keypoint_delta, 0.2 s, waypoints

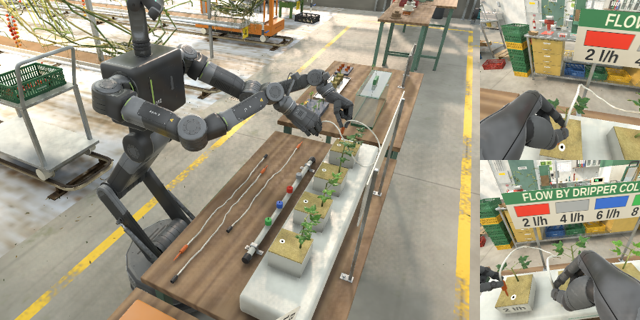R 273 642 1160, 50 77 41, 64 0 -77, 0, tips 15 37 125, 17 54 126, 6 44 68, -10 41 61, -21 40 55. L 403 689 1275, -5 77 -63, -100 -1 6, 0, tips 15 -39 125, 16 -57 126, 6 -44 69, -10 -41 61, -21 -40 55. Base. Camera 917, -1 56 83, 100 1 0

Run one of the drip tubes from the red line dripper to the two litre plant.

R500500499497500504503500497t501509497i501490497m500500500r500500500l501500500 L500500499t501491497i501509496m500500500r499500501l500500500
